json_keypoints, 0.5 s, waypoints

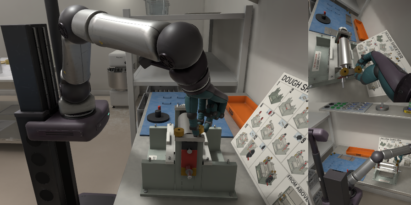R 510 -341 191, 0 2 -100, 56 83 2, 17, tips 14 31 124, 24 63 125, 6 62 124, -10 43 56, -22 41 51. Base. Camera 450 -843 439, -9 94 -34, 100 8 -2
{"arm": {"points": [509.8, -343.1, 311.3, 499.6, -356.3, 191.0, 520.4, -325.7, 191.6], "thumb": [14.3, 30.7, 123.9], "index": [23.9, 62.9, 125.4], "middle": [6.2, 62.5, 124.2], "ring": [-10.0, 43.0, 56.0], "little": [-21.7, 41.5, 51.0]}, "base": [0.0, 0.0, 0.000]}

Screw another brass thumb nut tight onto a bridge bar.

{"arm": {"points": [510.5, -342.7, 309.2, 504.4, -349.9, 189.1, 516.8, -331.6, 189.4], "thumb": [16.3, 44.7, 120.0], "index": [21.9, 54.4, 122.4], "middle": [6.2, 59.5, 123.2], "ring": [-9.9, 42.6, 56.0], "little": [-21.1, 41.1, 51.4]}, "base": [0.0, 0.2, 0.000]}
